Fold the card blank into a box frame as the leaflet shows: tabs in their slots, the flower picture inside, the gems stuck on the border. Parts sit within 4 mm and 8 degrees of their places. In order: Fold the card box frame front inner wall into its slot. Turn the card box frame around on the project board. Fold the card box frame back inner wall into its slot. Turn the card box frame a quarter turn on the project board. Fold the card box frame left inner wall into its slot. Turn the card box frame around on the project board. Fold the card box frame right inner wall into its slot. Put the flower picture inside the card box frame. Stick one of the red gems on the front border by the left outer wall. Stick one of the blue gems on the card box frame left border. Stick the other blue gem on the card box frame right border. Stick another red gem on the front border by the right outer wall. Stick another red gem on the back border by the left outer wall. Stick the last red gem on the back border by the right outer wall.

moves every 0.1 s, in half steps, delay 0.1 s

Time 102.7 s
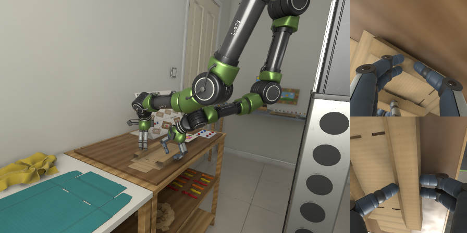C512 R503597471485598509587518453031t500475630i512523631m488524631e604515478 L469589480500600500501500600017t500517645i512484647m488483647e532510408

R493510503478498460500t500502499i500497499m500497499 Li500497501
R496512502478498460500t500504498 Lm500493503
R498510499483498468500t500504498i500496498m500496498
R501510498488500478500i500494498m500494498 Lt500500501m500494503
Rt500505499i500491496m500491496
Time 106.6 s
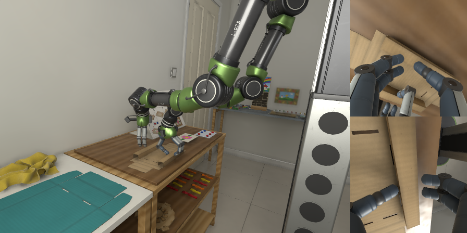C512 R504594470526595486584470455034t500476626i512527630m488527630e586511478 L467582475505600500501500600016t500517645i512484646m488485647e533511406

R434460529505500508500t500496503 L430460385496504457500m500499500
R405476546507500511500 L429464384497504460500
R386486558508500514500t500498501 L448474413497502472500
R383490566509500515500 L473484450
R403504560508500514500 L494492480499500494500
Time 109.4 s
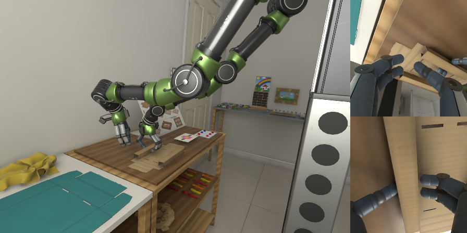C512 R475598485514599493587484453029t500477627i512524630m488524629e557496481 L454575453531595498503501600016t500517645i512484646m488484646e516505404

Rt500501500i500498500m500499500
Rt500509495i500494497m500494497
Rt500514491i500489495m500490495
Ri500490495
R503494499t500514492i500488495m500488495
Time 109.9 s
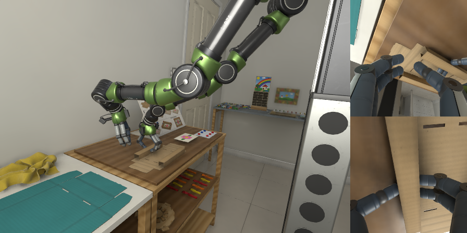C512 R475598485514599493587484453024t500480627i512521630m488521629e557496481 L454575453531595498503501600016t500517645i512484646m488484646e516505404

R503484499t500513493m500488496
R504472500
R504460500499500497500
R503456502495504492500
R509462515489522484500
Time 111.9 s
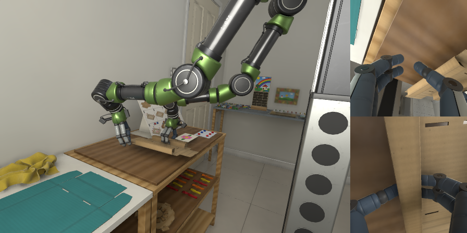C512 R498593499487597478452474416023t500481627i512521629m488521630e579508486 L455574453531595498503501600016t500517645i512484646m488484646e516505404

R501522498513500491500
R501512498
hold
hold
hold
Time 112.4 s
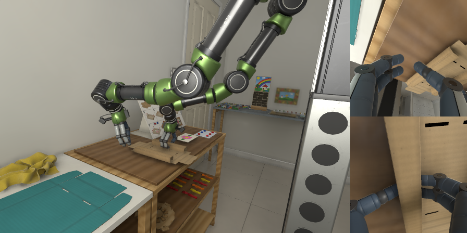C512 R498598499493599486450484415023t500481627i512521629m488521630e573505484 L454575453531595498503501600016t500517645i512484646m488484646e516505404

hold
Rt500510496i500491497m500491496
Rt500503499i500497499m500497499
Rt500499500i500501500m500501500
Rt500498500i500502500m500502500
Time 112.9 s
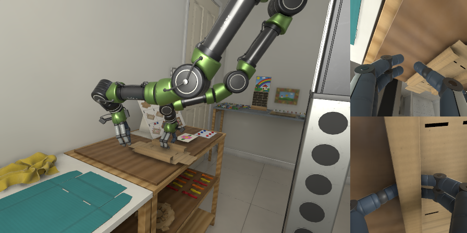C512 R498598499493599486450484415024t500480627i512521630m488521630e573505484 L454575453531595498503501600016t500517645i512484646m488484646e516505404

Rt500497500i500503500m500503500
Rt500496500i500504500m500504500
Rt500494501i500504500m500505500
hold
Rt500496501i500502500m500502500
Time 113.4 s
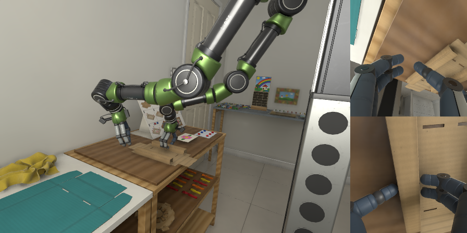C512 R498598499493599486450484415035t500474628i512526630m488526630e573505484 L454574453531595498503501600016t500517645i512484646m488484646e516505404

Rt500498501
Rt500499501
hold
R503496499
R503494499
R503488499
R503476499
R503460499502498501500
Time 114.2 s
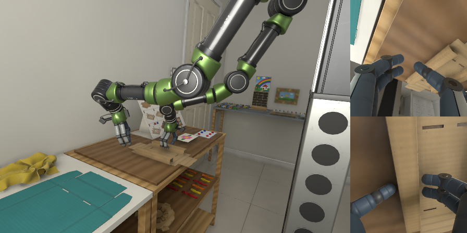C512 R498597499493599486450484415039t500471629i512527630m488528630e573506484 L454575453531595498503501600016t500517645i512484646m488484646e516505404

R507448488503490502500
R515444472505478503500 L507498504
R533460440510448506500 L529504533
R552480410518420509500t500504500i500496500m500496500 L555510566
R572494394524398510500t500511500i500489500m500489500 L576514590
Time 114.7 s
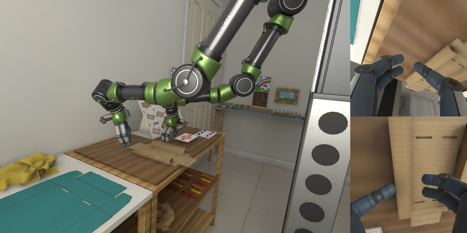C512 R500588495492599488461486409039t500471629i512527630m488528630e581509482 L455575455531595498503501600016t500517645i512484646m488484646e516505404

R581498390527388510500t500504498i500497499m500497499 L582514602
R590500398530384509500t500502500i500498500m500498500 L586514604
R591500408531382510500t500503500i500498500m500498500 L586516604
R592500418534382510500t500507498i500494499m500494499 L584522603
R590504429536388511500t500502501i500498501m500497501 L580528598
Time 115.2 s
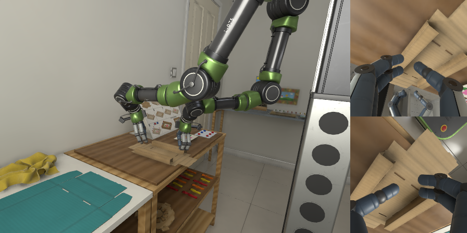C512 R516588474490600501537505407027t500478629i512522630m488522630e609515479 L471578474531595498503502600016t500517645i512484646m488484646e523507410

R576528444530406509500t500501500i500499500m500499500 L564544578
R558554461522430509500t500506497i500495498m500495498 L544556554
R533552478513458506500t500502501i500498500m500498500 L525546528
R516532489t500503499i500497499m500497499
Rt500497502i500501501m500501501 L503508502
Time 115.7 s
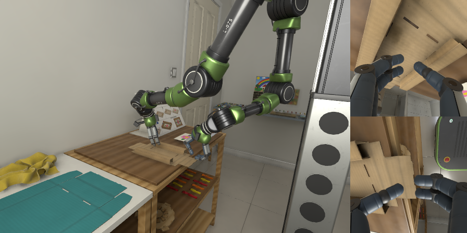C512 R529594463480597513582524448014t500485627i512516629m488516629e626515487 L483587489531595497503502600016t500517645i512484646m488484646e525505417

Rt500498501i500500501m500500501
hold
hold
hold
hold
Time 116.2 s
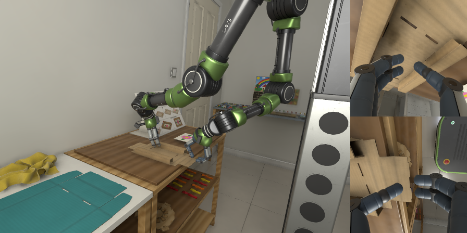C512 R530596463479597513584524451017t500482629i512516630m488516631e626515487 L484588490531595498503501600016t500517645i512484646m488484646e525505417

R498500499
hold
hold
hold
R496514495507500511500 L499526494
R493526493514500523500 L494548491
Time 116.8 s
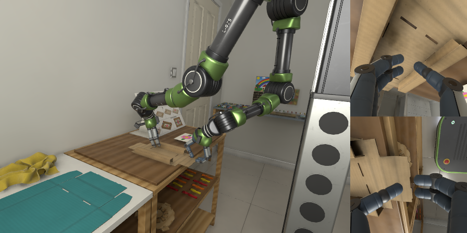C512 R530596463479597513584524451017t500482629i512516630m488516631e626515487 L483588490531595498503501600016t500517645i512484646m488484646e525505417

R491534492517500530500 L494556491
R490530496519500531500 L494544494
R489520503517500532500 L499526497
R487512506517498532500 Li500500502
R482506510
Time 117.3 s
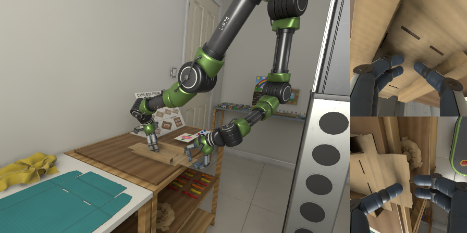C512 R528601462462590523577544455017t500482629i512516630m488516631e622515486 L482595489531595498503501600016t500517645i512485644m488484646e521502420

R478502512 Li500499504
R482498510495500490500 Lt500499500
R490494508485502474500 Li500499505
R495492504479500463500
R496492502476500459500t500500501 Li500498505
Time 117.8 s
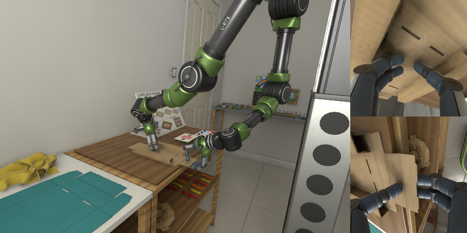C512 R525601464459588525576548456017t500482629i512516631m488516631e620515484 L482595489530595498502502600015t500517645i512485644m488484646e521502420

R496494502475500458500 Li500498505
R496498502475500458500t500502501 Li500497505
R497502501473500457500t500502499i500497499m500497499 Li500497505
R498504499474498455500t500505498i500495498m500495498
R501506498472498454500t500506497i500494497m500494497 L502522497i500496505
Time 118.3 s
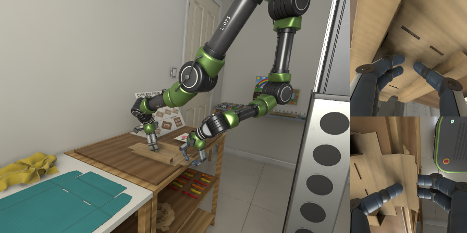C512 R525600464486599509585516450017t500483629i512517631m488517631e620515483 L482594489530595497502502600015t500517645i512485646m488484646e521502420

R501508498472500454500t500506497i500494497m500494497
R503506499474500455500t500507497i500494496m500493496
R500502500474500455500t500503499i500495497m500495497 Lt500501500
R496500502474500455500t500505499i500495498m500495498
R492496505474500455500t500504500i500497500m500497500 Li500495504
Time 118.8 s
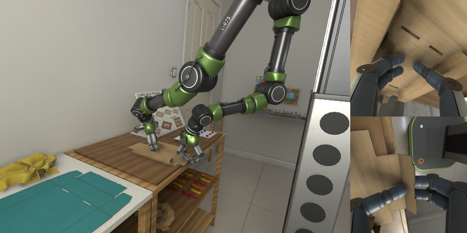C512 R526600463517598490585481451005t500488625i512511628m488511628e610515480 L482594489530595497502502600015t500517645i512485647m488484646e521502420

R487492509478500460500m500498500
R482488510483500468500
R477486514t500502501i500498500m500498500
R473486516t500499502
R474492515500500500500t500494505i500503502m500503502 Li500494504
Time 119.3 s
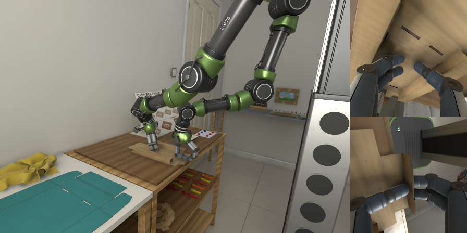C512 R524598464540589477576453455001t500492625i512510629m488510629e596514479 L482594489530595497502502600016t500517645i512485646m488484646e521502420

R478500512t500495503
R485510509t500496502i500503501m500503501
R489516507501500498500i500501500m500501500
R492514505499500497500m500500499 Li500493504
Rt500498501m500499499
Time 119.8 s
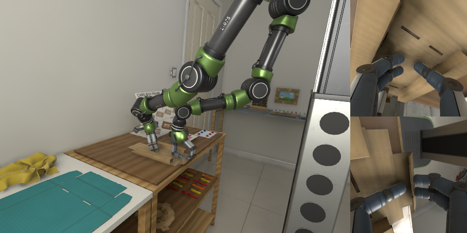C512 R521598466540588476576453456010t500488628i512515632m488515632e592513479 L482594489530595497502502600016t500517645i512485646m488484646e521502420

Ri500498498m500498498
Rt500496503i500497498m500497498
Rt500495503i500496498m500496498
Rt500494504 Li500493504
Ri500496498m500496498
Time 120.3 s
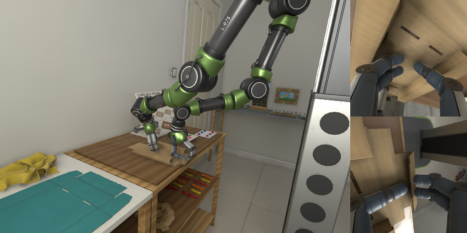C512 R521599466541588476576452456009t500489627i512515631m488515631e591512479 L482594489530595497502502600016t500517645i512485646m488484646e521502421

Rt500493504i500496498m500496498
Rt500493504i500496498m500496498 Li500492505
Rt500492505
Ri500496499
Rt500491505m500497499
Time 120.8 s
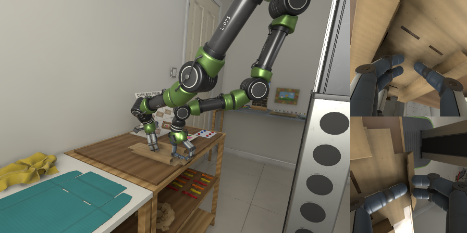C512 R521599466541588476576452456007t500489628i512513630m488513630e591513479 L482594489530595497502502600016t500517645i512485646m488484646e521502421

Rt500491505
Rt500490505i500498499 Li500491505
hold
Rt500490505m500499500
Rt500488505i500500499m500501500
R497504501505500508500t500487505i500502499m500502500
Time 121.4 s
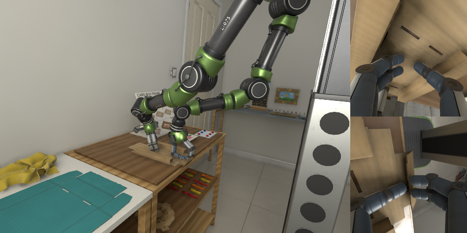C512 R520598466541588476576453456006t500488629i512511630m488511630e591513479 L482594489530595498502502600016t500517645i512484646m488484646e521502421

R496498502513500520500i500502500
R496490502520500532500t500483505i500505500m500506500
R498480503523500538500t500486504m500504500 Li500491505
R507478497523500538500t500485502i500508500m500508500
R518480490520500536500t500493500i500507500m500504500
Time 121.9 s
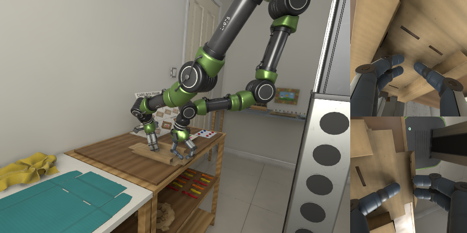C512 R520597467528595485582468452024t500475632i512516630m488516630e600514479 L482594489530595497502502600016t500517645i512484646m488484646e521502421

R524490484519500533500t500503497m500504500 Li500490505
R526504485519500533500t500508497i500502501
R520514487520500536500t500508497
R514522492522500540500i500499500
R505522496524500541500i500499500 Li500490506
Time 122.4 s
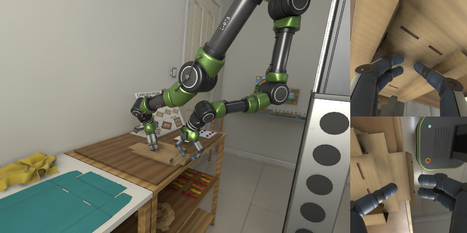C512 R524595465503600499586497450030t500475630i512522631m488521630e616516481 L482594489530595497502502600016t500517645i512484646m488484646e521502421

R497522501522500540500t500501500
R488520504519500533500t500501500
R486520508515498528500
R480516509
R479514511
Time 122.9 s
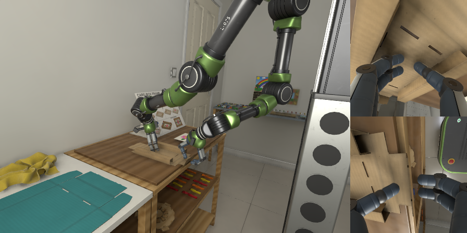C512 R523599465477596514583527451027t500477629i512521631m488521630e621515483 L482594489530595497502502600016t500517645i512484647m488484646e521502421

R480510509497500493500
R485510509489500479500
R489504507483502468500
R491502506477500462500t500501501i500498500m500499500 Li500490504
R493498503475500458500t500501500i500498499
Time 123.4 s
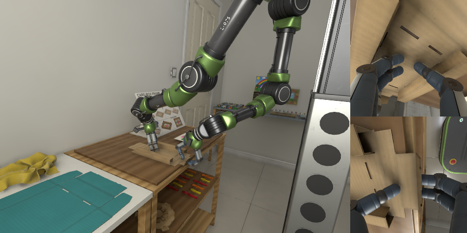C512 R520601466482598512584522451026t500479628i512522631m488522630e618516482 L482594489530595497502502600016t500517645i512484647m488484646e521502421

R496494502474500455500t500504499i500494498m500495498
R499492502472500454500t500509496i500490496m500490496
R500490500474500455500t500513493i500487494m500487494
R497486501473498457500
R492486502475498458500t500508497i500489496m500489497
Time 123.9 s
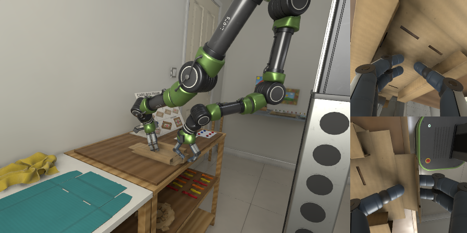C512 R521599466511599494585487449013t500487624i512517629m488518629e609515479 L482594489530595498502502600016t500517645i512484646m488484646e521502421

R487488506475498461500t500503500i500492498
R486490508479498466500t500501503i500495500m500495500
R485492509485500474500t500499503m500497500
R482494510t500498503i500498500m500499500
R479496511t500499501i500499500
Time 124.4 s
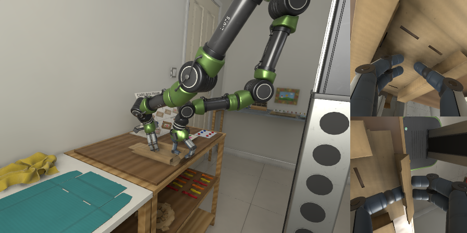C512 R520596467535591480579459454001t500493623i512511628m488511628e596514479 L482594489530595497502502600016t500517645i512484646m488484646e521502421

R477498514t500501498
R474502515501500503500t500500498i500501500m500501500
R469504516505500508500t500502498i500500499m500500499
R468508517507500511500t500500499i500501500m500501500
R468512517509500515500t500500499i500501500m500501500
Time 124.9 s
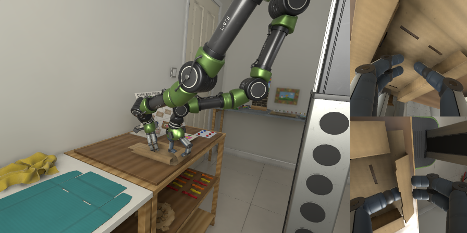C512 R516596469536591479578458454004t500491624i512512628m488512628e591512479 L482594489530595497502502600016t500517645i512484646m488484646e521502421

R469514519510500518500t500488501i500511500m500511500
R472514515512500519500t500484504i500512501m500512501
R478510512509500515500t500482505i500512501m500512501
Rt500491504i500509501m500509502
Rt500497502m500506501
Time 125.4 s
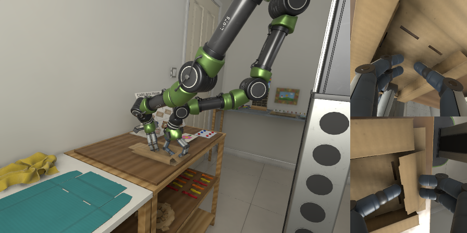C512 R510598472526596485582470452030t500477627i512525630m488524629e591512479 L482594489530595497502502600016t500517645i512484646m488484646e521502421

Ri500502500m500502501
Rt500501501i500496500m500496500
Rt500501500
Ri500495499m500495499
Rm500496499
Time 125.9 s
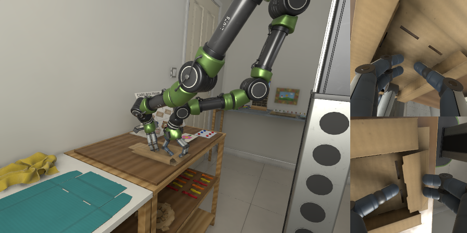C512 R509598473524596486583473451034t500477628i512527630m488528631e592513479 L482594489530595497502502600016t500517645i512484646m488484646e521502421

Rt500501500i500497499
Li500491505
Ri500498500
Ri500498500m500498499
Rt500501501m500498500
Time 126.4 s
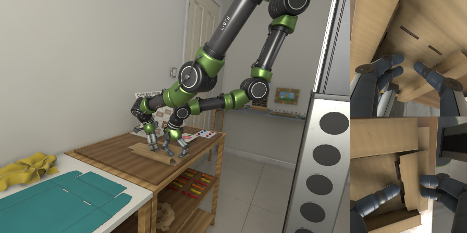C512 R509598473524596486583473451030t500478627i512524629m488525630e592513479 L482594489530595497502502600016t500517645i512484646m488484646e521502421

R500498500503500507500t500500501
R503486499511500521500t500497502i500501501m500501501
R508476495517500532500t500492502i500505501m500505501
R515466491523500538500t500491501i500506501m500506501
R524470484523500538500i500506500
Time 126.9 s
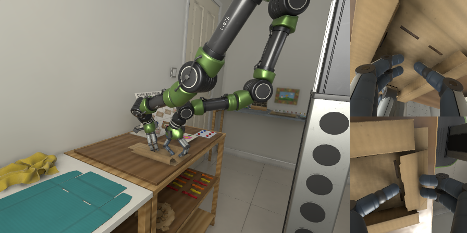C512 R510597473515598491585482450032t500476629i512525630m488525630e598514479 L482594489530595497502502600016t500517645i512484646m488484646e521502421

R534480479521500534500i500503500
R534498479515500526500
R528520482
R517528487503498507500
hold
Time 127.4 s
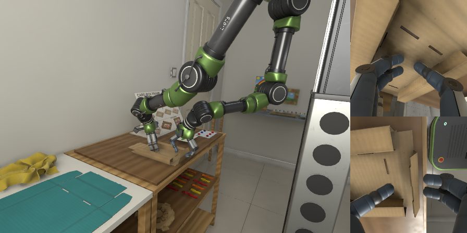C512 R516594469493600504586508449044t500469629i512530630m488529631e614516480 L482594489530595497502502600016t500517645i512484646m488484646e521502421

hold
R500504500500500500500
R499502502
R499502502
R496504502 Li500490505
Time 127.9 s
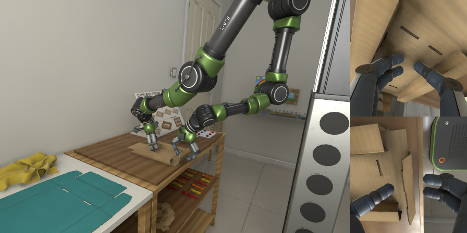C512 R517596468492600505586509450044t500469629i512530630m488529631e614516481 L482594489530595497502502600016t500517645i512484646m488484646e521502421

R492510505
R487516506 Li500490506
R482518510
R479518511
R479512511
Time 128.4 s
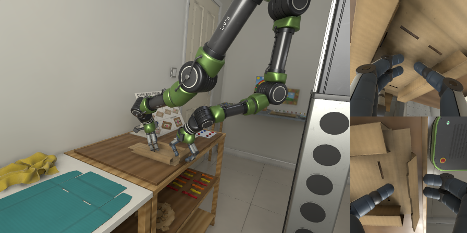C512 R515598469492600505586509450044t500469629i512530630m488529631e613516480 L482594489530595497502502600016t500517645i512484647m488484646e521502421

R484508511502500501500
R487500509509500513500
R492496505515500526500
R496492502520500536500 Li500490504
R497490501524500541500
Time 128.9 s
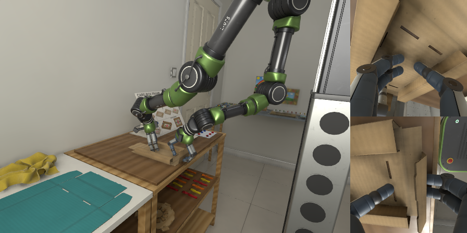C512 R513599471484598510585518450044t500469629i512530630m488531631e612516480 L482594489530595497502502600016t500517645i512484647m488484646e521502421

R497488501522500540500 Li500489504
R497488501520500536500t500497501i500502501m500502501
R494484501517500530500
R492482502514498523500t500497502i500503502m500503501
R492478502512500519500i500502502m500502501
